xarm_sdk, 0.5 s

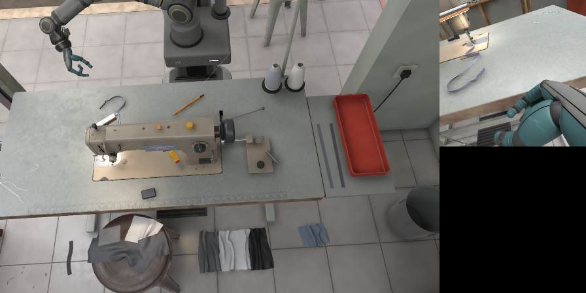R 230 -414 791, 17 81 -56, 86 -40 -31, 14, tips 13 21 105, 13 58 105, 6 36 62. Base. Camera 1157 112 1942, -43 0 -91, 6 100 -2
arm.set_servo_cartesian([230.0, -413.6, 791.2, -150.9, -49.8, 41.9])
arm.set_gripper_position(146)
arm.move_thumb(12.9, 20.7, 104.6)
arm.move_index(12.6, 58.1, 105.2)
arm.move_middle(5.5, 36.2, 62.2)
base.move(0.0, 0.0, 0.0)

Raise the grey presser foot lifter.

arm.set_servo_cartesian([229.4, -413.3, 843.2, -150.8, -49.8, 41.9])
arm.set_gripper_position(151)
arm.move_thumb(12.9, 20.9, 104.6)
arm.move_middle(5.5, 36.3, 61.9)
base.move(-0.1, 0.0, 0.0)
